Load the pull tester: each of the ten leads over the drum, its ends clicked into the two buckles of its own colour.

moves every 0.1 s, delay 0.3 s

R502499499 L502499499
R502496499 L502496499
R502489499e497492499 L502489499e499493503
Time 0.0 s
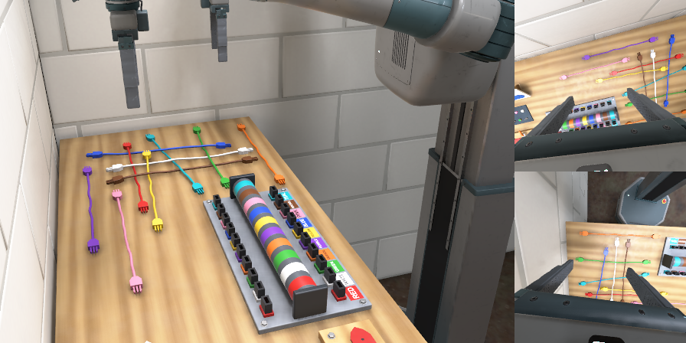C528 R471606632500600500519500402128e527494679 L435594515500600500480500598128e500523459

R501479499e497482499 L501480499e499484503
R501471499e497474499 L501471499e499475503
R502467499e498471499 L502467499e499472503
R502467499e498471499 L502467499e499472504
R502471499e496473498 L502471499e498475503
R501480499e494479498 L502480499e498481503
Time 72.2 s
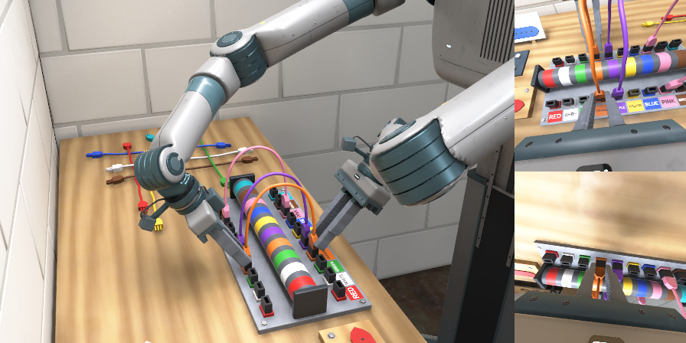C528 R491664469553584516471500596023e490580532 L528663481440578482471499596023e554582414

R500497499500500500509 L501498499499500500509
hold
R502499500
R501498500 L503499501
R494492498 L510492503
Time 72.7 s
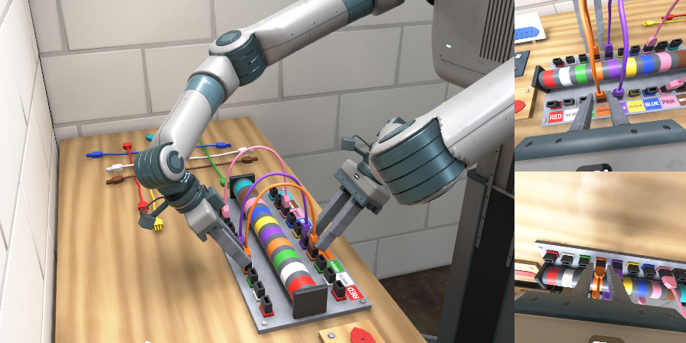C528 R491663469552584515471500596032e489579533 L528663480440578482471500596032e554582414

R483483495500501501500 L520484504500501500500
R469473492500504504500 L531473497501504497500e498487489
R460468491499509509500 L537466484502508492500e501471469
R461473494498517516500 L528470458502516484500e511441432
R469483498498524523500 L517479435502522477500e528416402
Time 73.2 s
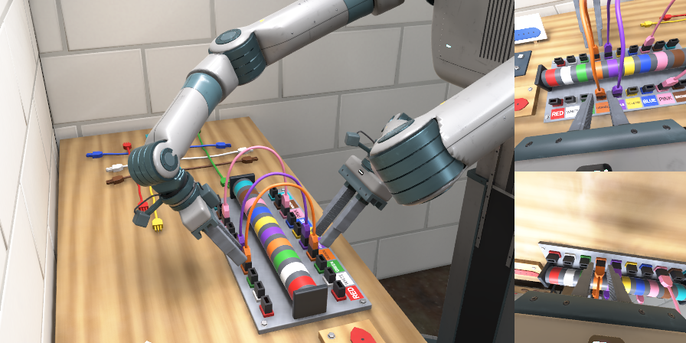C528 R488661468552584515472500596032e489578531 L531660481441578482471500596032e554582415

R479492501498529527500 L505487418501527473500e542397395
R485497503500530528500 L500490414501528472500e546389412
R488498504501529527500 L497490418500527473500
R489499505503528525500 L495490424499525474500
R488501506505526523500e497491505 L492490430497523476500
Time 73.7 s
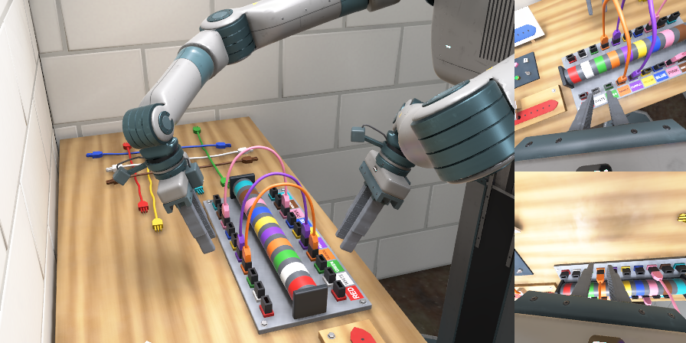C528 R474653467531595502499498600032e484570541 L539651461460592496497503600032e560560390

R486502506506525521500e498493494 L489490434496522477500
R483502506508525521500e499493484 L487491437493522478500e499464507
R482502507509525520500 L487492441492523479500e499492503
R481501508510522517500 L490496453492521481500e499515498
R481500508509518514500 L493500465493518484500e496525499
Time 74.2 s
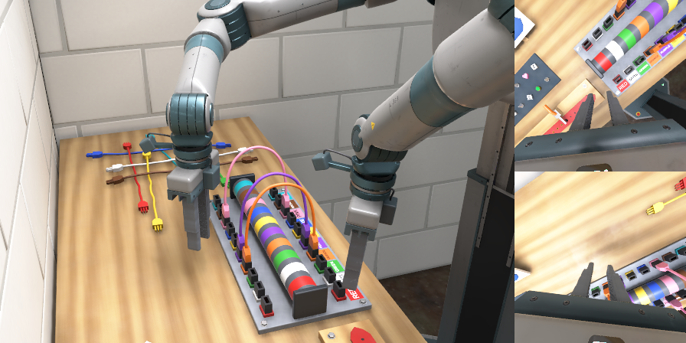C528 R469654469497600502537499593032e482565550 L538649431494600501532501595032e571524376

R484499507507512510500 L495502479494512489500e494526501
R489499506504508506500 L496503489495508494500e495520502
R494499504502504503500 Le496515502
L500501500498502499500
L500499500
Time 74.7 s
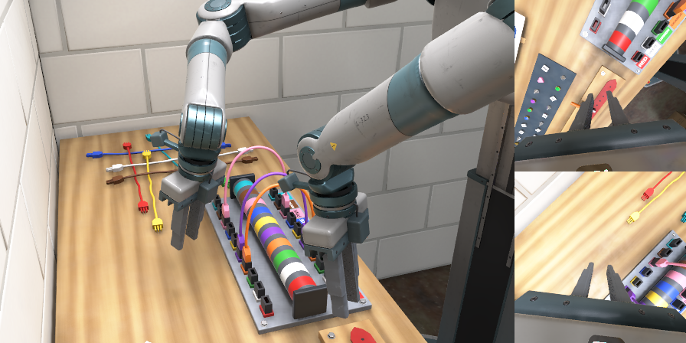C528 R461654471479596516560500580032e482564542 L533648414516598491555499584032e570525376

hold
hold
hold
R501499501 B501500498
B505498490
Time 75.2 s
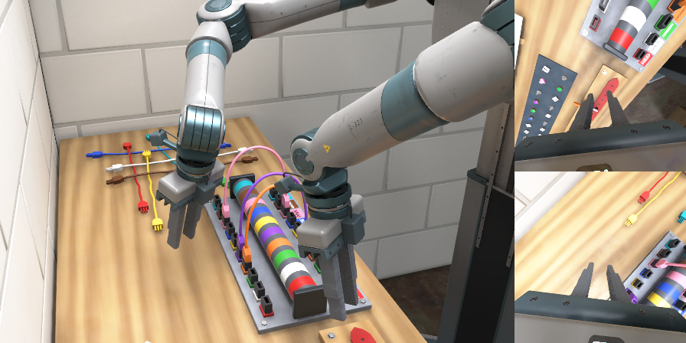C528 R460654472478596518562500579032e482564541 L533649414517598488557500582032e569528377

B512494477
B518491464
B524488453
B529485443
B533482434
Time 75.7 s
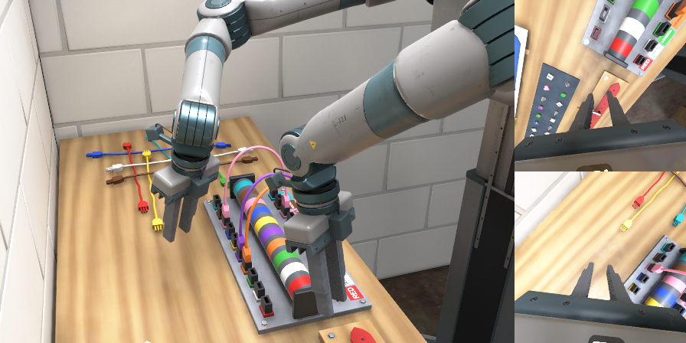C528 R456654479478596519565500576032e481564545 L526648417516598488561500580032e563528378

B535481428
B537480423
B538479421
B538479422
B536480425
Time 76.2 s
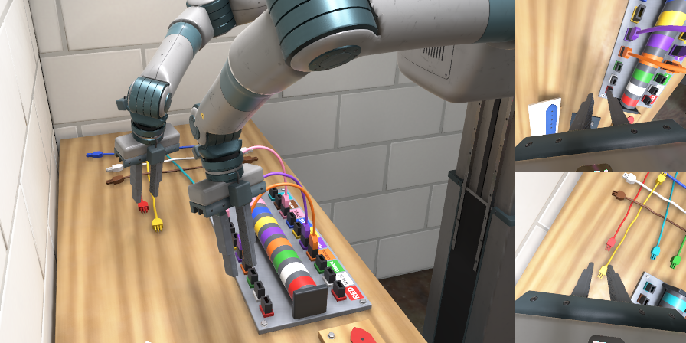C528 R432655521484596523581499559032e474564577 L487649445513598484577500564032e518528396

B534481430
B531483437
B526486446
B521489456
B515493469
